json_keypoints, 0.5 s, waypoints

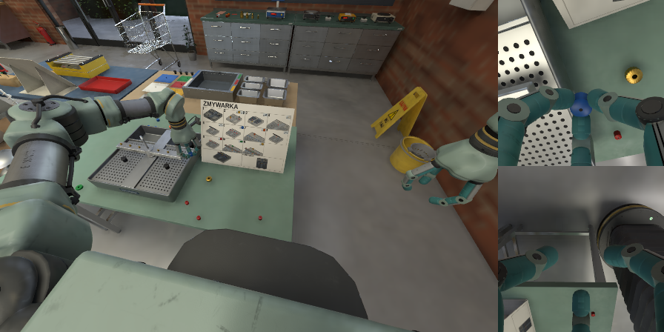R 411 -382 289, 0 0 -100, -87 50 0, 48, tips 0 -32 147, 28 16 147, -28 16 147. L 544 367 127, 0 0 -100, 21 -98 0, 14, tips 0 15 145, 13 -8 146, -13 -7 146. Base. Camera 101 15 660, 62 12 -78, 20 -98 0
{"right": {"points": [410.7, -382.6, 409.2, 440.2, -399.0, 289.1, 381.2, -365.2, 289.3], "thumb": [0.0, -31.9, 146.8], "index": [28.0, 15.7, 147.1], "middle": [-27.7, 16.1, 146.9]}, "left": {"points": [544.0, 367.9, 247.4, 547.3, 350.7, 127.5, 539.9, 384.2, 127.4], "thumb": [0.0, 15.2, 145.5], "index": [13.1, -7.6, 145.7], "middle": [-13.2, -7.3, 145.7]}, "base": [0.0, 0.0, 0.000]}

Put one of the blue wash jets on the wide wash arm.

{"right": {"points": [410.1, -382.7, 409.3, 440.4, -398.7, 289.3, 381.1, -364.7, 289.3], "thumb": [0.0, -32.3, 146.7], "index": [28.1, 15.8, 147.0], "middle": [-28.5, 15.5, 146.8]}, "left": {"points": [548.3, 440.2, 266.1, 548.3, 430.9, 146.1, 548.4, 450.9, 146.2], "thumb": [0.0, 5.3, 140.7], "index": [-0.5, 0.5, 137.9], "middle": [0.8, 0.1, 138.0]}, "base": [-0.1, -0.2, 0.000]}
